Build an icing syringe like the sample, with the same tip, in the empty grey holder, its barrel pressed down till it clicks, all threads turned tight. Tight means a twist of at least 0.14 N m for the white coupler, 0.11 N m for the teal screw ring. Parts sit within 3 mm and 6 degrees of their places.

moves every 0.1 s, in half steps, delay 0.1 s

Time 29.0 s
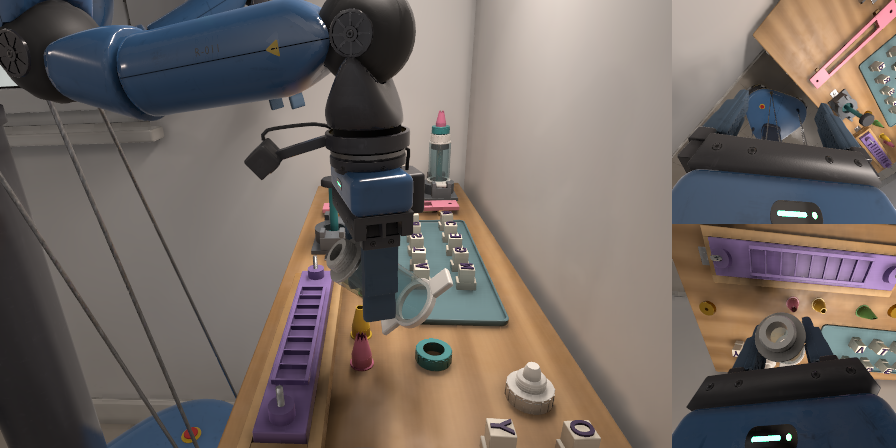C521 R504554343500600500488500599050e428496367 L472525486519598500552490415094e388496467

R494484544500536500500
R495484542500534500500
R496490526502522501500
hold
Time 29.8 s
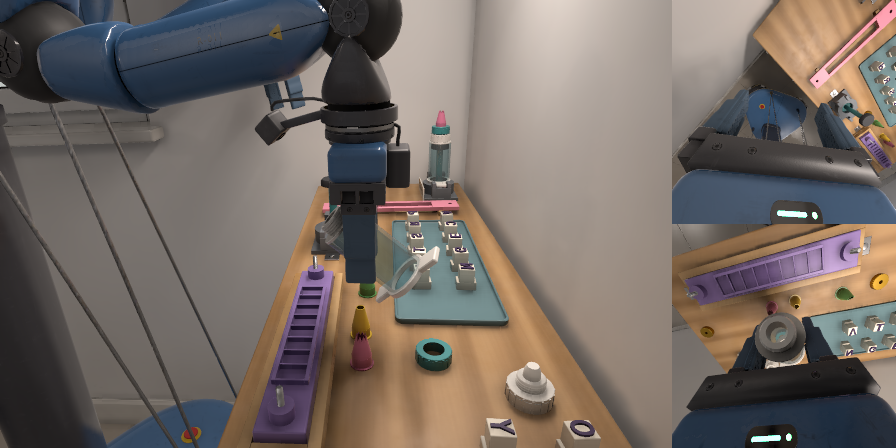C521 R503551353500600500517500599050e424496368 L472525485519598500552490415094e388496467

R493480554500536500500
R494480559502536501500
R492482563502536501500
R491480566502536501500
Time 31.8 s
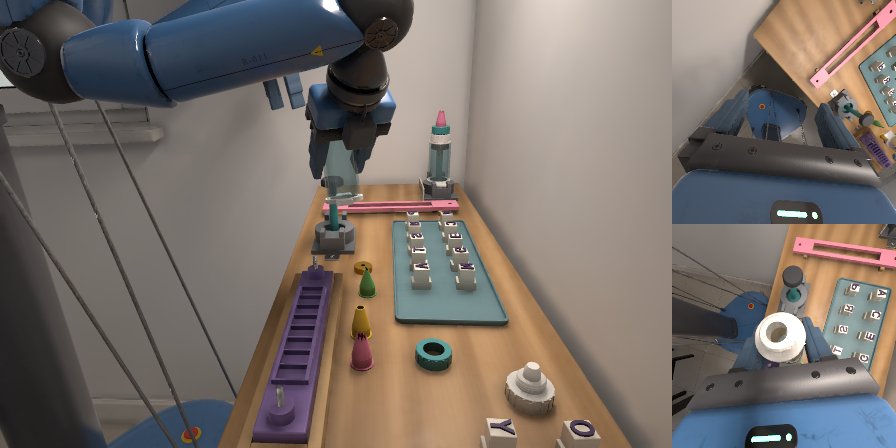C521 R496537402482576562596500528050e427496367 L472526486519598500552490415094e388496467

R493482573523522505500
R491480592520516504500
R488484597512502502500
R488490589506492500500
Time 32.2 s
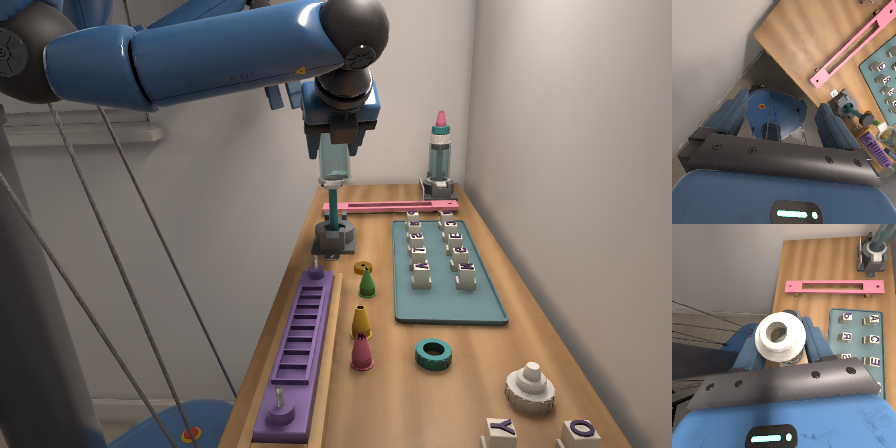C521 R494533420486566574598501518050e423496366 L472525486519598500552490415094e388496467

R491500566503490499500
R495508542501490498500
R498508518
R499502504500498500500
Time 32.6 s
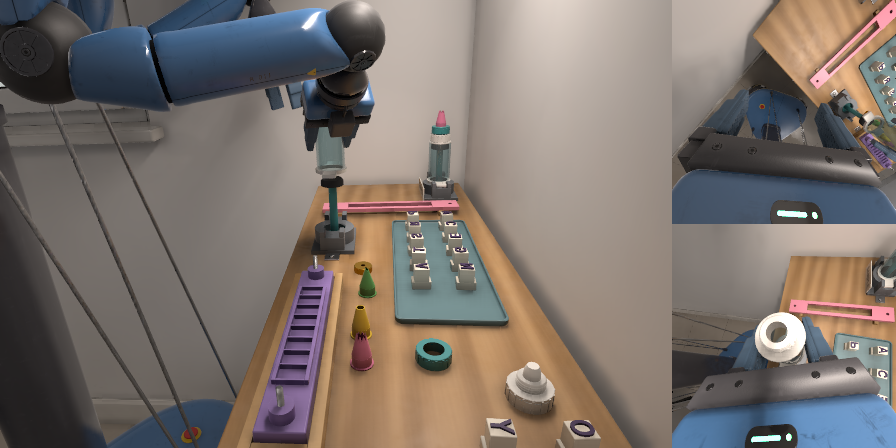C521 R493534431482566573597500524050e427496366 L472526486519598500552490415094e388496467

hold
hold
R500506500
R500512500502500501500
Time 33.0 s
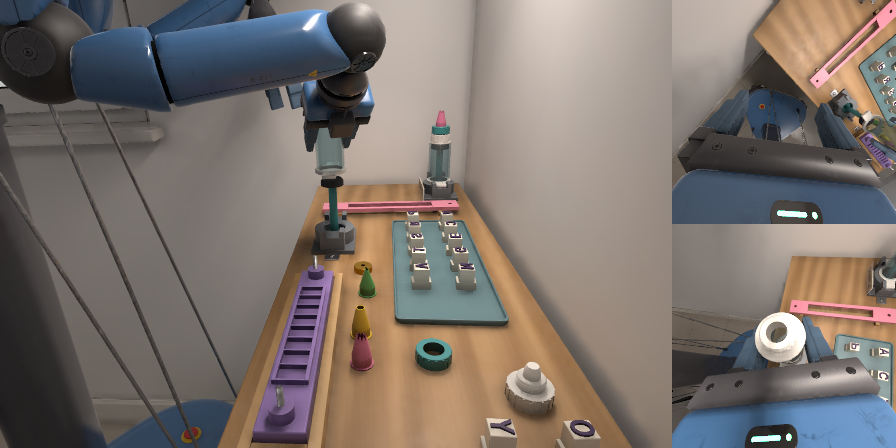C521 R493535431482566573597500524050e427496366 L472525486519598500552490415094e388496467

R500518500
R500528500
R500542500499500504500
R501558498500500506500
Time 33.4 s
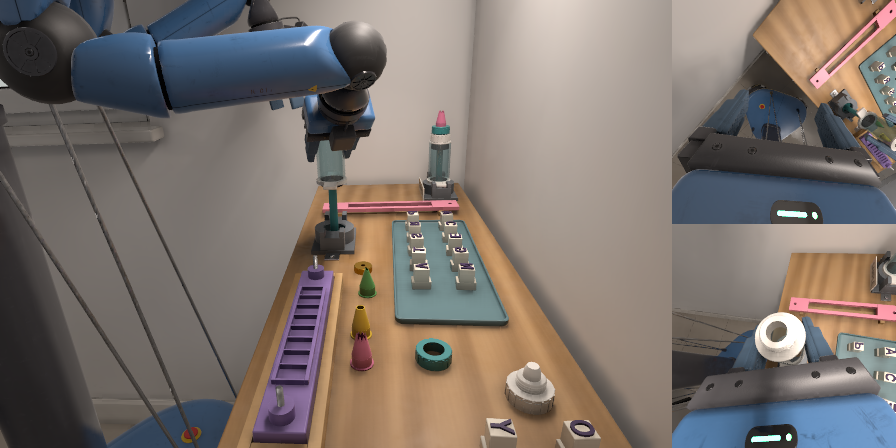C521 R493541431480565574597502524050e427496366 L472525486519598500552490415094e388496467

R503564499501500509500
R502562501501500511500
R502546501
R501528498
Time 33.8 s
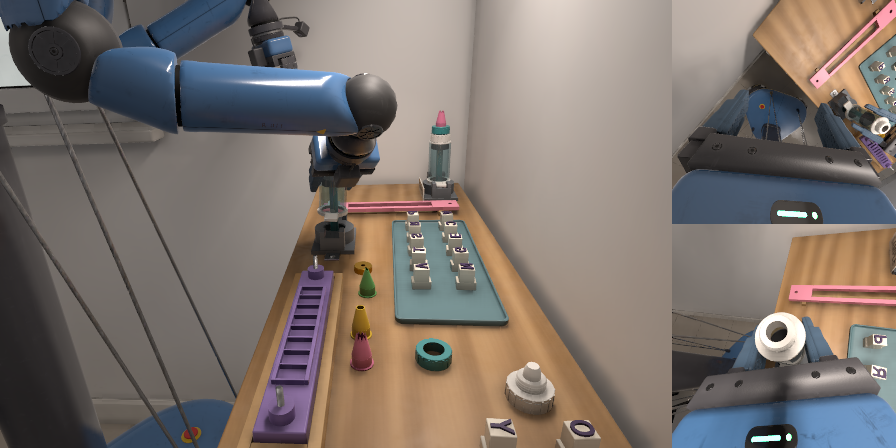C521 R493554431476562574597508524050e432496367 L472526486519598500552490415094e388496467

R503512499
R504504499499500497500
R500504500499500491500
R496506501498500487500
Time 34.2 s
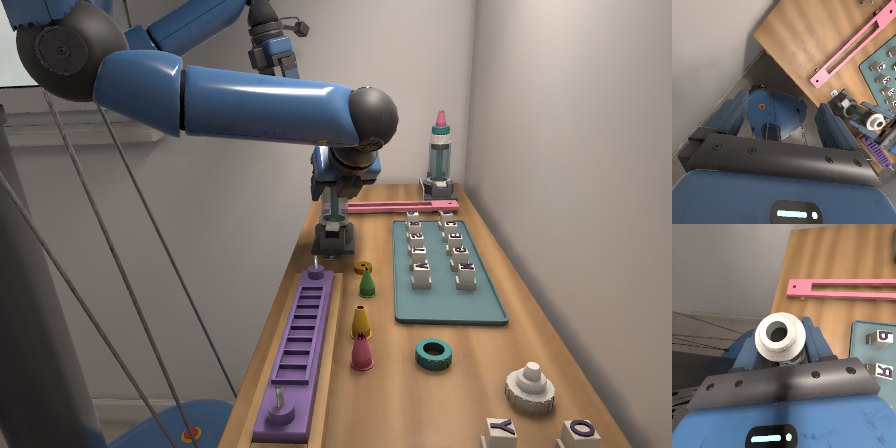C521 R493556431478564574597505524050e432496367 L471525486519598500552490415094e388496467

R496504501499500489500
hold
hold
hold
